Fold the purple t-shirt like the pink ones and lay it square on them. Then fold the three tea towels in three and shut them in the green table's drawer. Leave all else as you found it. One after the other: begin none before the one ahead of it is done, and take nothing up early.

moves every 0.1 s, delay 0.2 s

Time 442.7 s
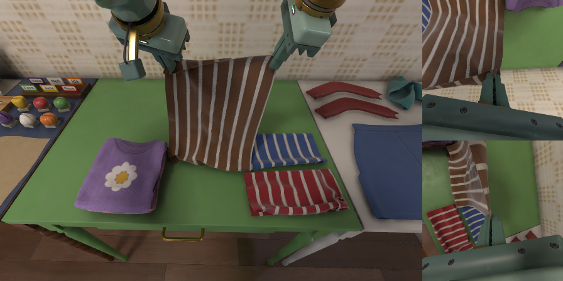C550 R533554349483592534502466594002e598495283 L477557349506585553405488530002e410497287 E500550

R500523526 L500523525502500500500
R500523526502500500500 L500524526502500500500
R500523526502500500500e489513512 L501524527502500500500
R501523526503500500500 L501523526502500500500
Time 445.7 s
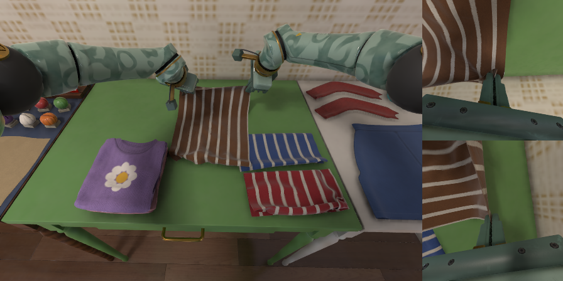C550 R532602393484588545504455589002e573534305 L476604392506579561406485529002e430535305 E500550

R498512478 L498512478496500500500
R498512478 L497512479496500500500
R497513478501500499500 L497513480495500500500
R497513480502501499500 L497514481495500501500
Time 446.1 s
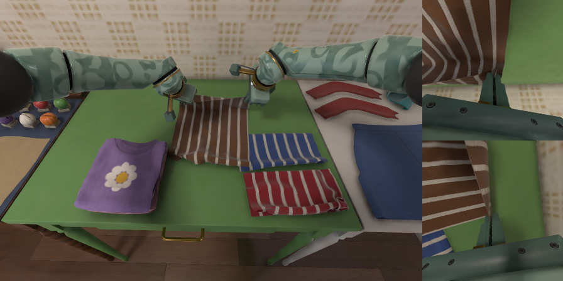C550 R531607386484587547503453588002e578532304 L475609385506581559405486529002e426536304 E500550

R497513481502501499500e508503498 L498514480495500501500
R498513481502500499500 L498513481495500501500
R499512483 L498512484495500501500
R498511485501500499500 L498510485496500501500
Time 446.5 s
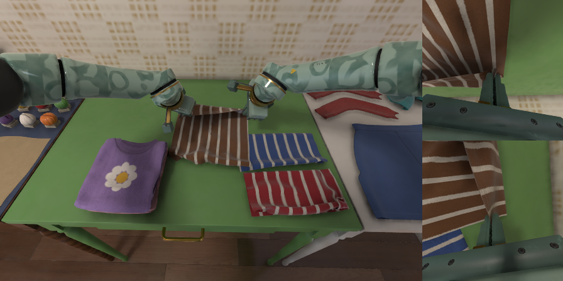C550 R529614376486586548504452587002e582532303 L474616376506585552405488530002e423536304 E500550

R499510487 L498509487496500501500
R499507489 L499507490497500501500
R499505492 L500505492498500501500
R500504494 L500504494498500501500
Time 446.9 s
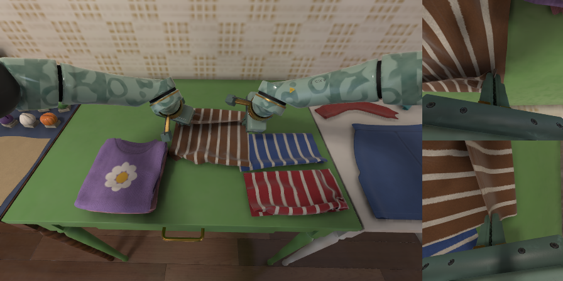C550 R529619370487586550503450587002e583533303 L473621370505588547406489531002e422537303 E500550

R500503496 L500502496
hold
hold
hold
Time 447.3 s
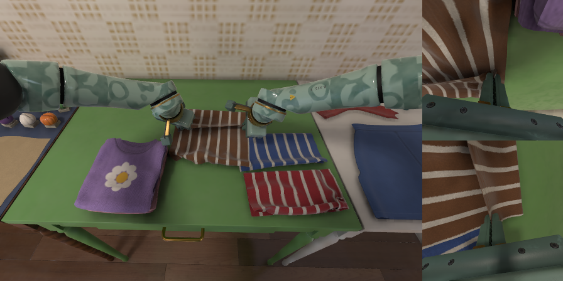C550 R529621367487586550503450587002e584534303 L473623367504590544406489531002e422538304 E500550

hold
hold
L500499500
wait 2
R500499499
R500499499500500500510 L500499499500500500510
R500499499500500500507 L500499498499500500506
R500499498 L500500498
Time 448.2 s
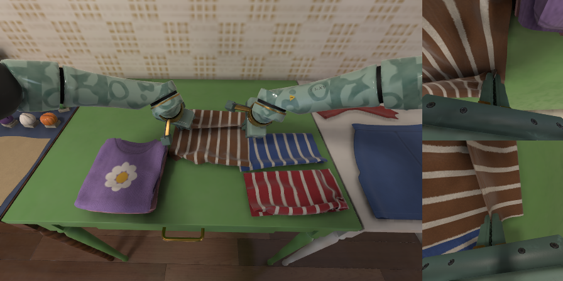C550 R529621367487586550503450587003e584534303 L473623367504590544406489531004e422538304 E500550

R500499497501500500506 L500500498499500500508
R500499497500501500512 L499499497499500500515
R500496496 L498496497
R500492495499500500504 L498492497500499500505
